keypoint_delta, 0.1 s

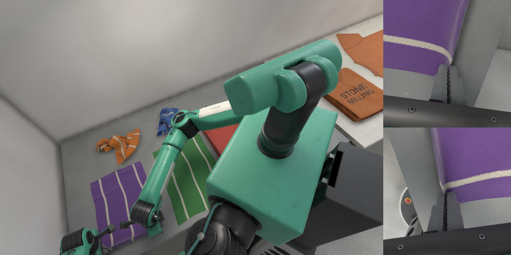R -226 928 183, -1 100 1, -43 -1 90, 2. L -430 926 95, -1 100 0, 43 0 -91, 2. Base. Camera 957, -7 80 59, 100 9 0

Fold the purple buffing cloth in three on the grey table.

R516500487499501504503501495 L516501486499500504503500496 B500500500
